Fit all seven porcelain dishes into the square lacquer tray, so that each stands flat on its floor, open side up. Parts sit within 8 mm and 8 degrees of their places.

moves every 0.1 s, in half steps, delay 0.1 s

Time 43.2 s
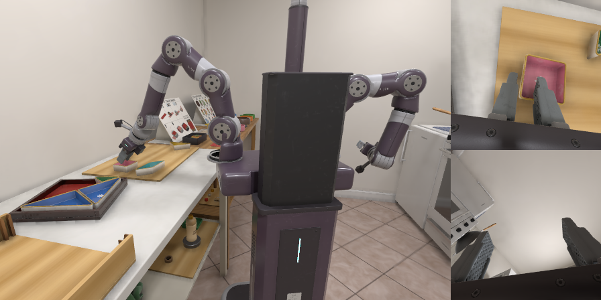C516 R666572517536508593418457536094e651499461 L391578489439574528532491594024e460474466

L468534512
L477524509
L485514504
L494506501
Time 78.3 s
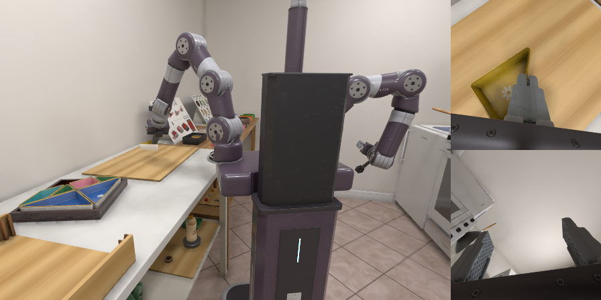C516 R666572517536508593418457536094e652499461 L413569529466578552589509544002e469469477

L494516401506538501500
L498516405504538500500
L499516411504534500500
L499512429502526500500
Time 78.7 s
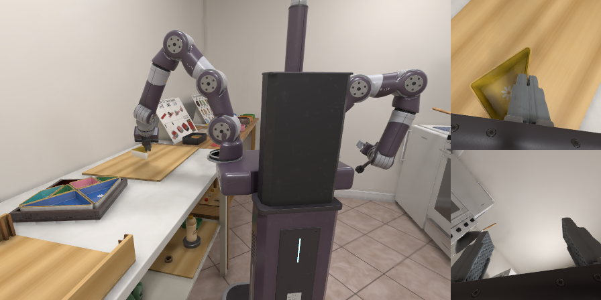C516 R666572517536508593418457536094e652500461 L413572508481575564598509519002e461471465

L500508454500518500500
L499506476498510500500
hold
hold
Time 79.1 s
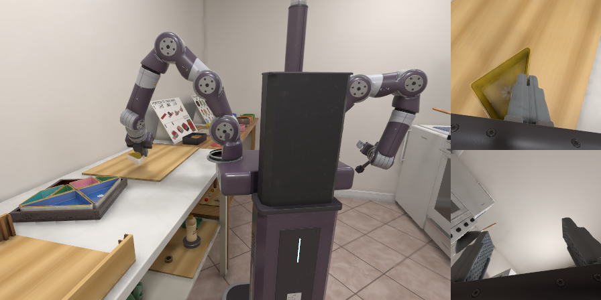C516 R666572517537508593418457536094e652500461 L413574497490574567599509505002e456473459

hold
L498498500
L498502500
L500510502500502500500
L500522502
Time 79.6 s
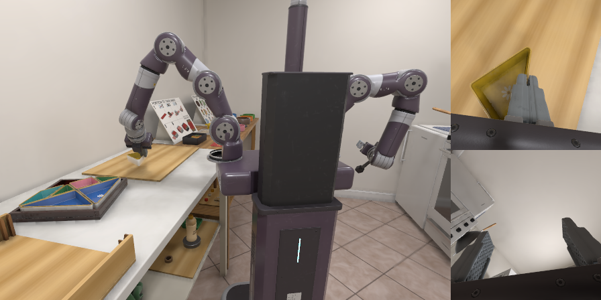C516 R666572517537508593418457536094e652499461 L412574497490574566599509505002e456473459

L500532502
L500536500
L500534500
L500528500
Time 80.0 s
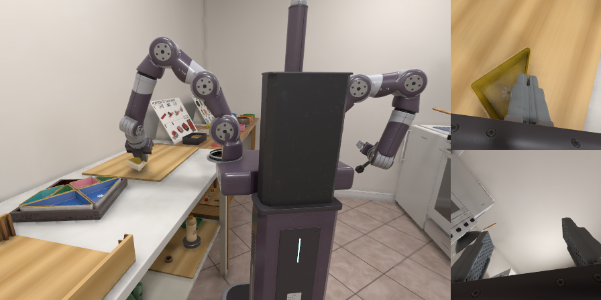C516 R666572517536508593418457536094e652499461 L412580497491574567600509504002e451477459

L500518500
L500510500500498500512
hold
hold
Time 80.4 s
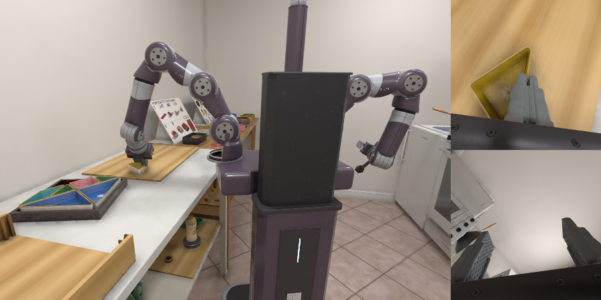C516 R666572517537508593418457536094e652499461 L412585497491574567600509504013e448480458

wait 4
L502500502
L501500504
hold
hold
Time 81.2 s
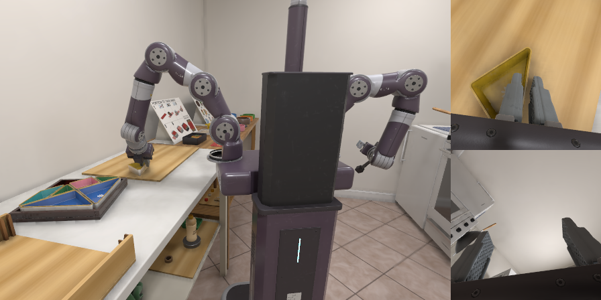C516 R666572517537508593418457536094e652499461 L413585497490574567600509504014e448480459

hold
L500486502
L502472500
L500454500498494500500
L498444502498486500510
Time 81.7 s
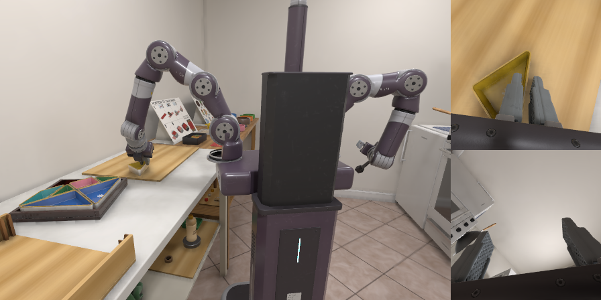C516 R666572517537508593418457536094e652499461 L413582497490574567600509505014e450478459

L498458504500476500500
L498482504500466500500
L496498501498462500500
L494500501496462500500
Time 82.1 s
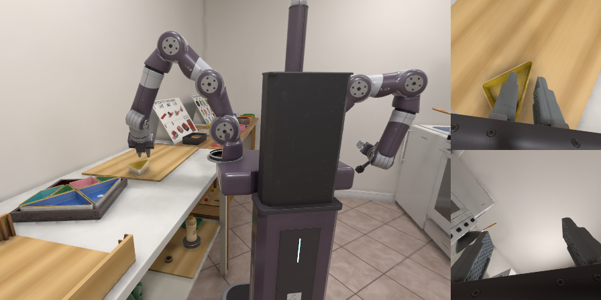C516 R666572517537508593418457536094e652500461 L412574498480574564597509521024e459472460

L496500503494462497500
L496500503492462497500
L494500503491462495500
L494502503489462495500
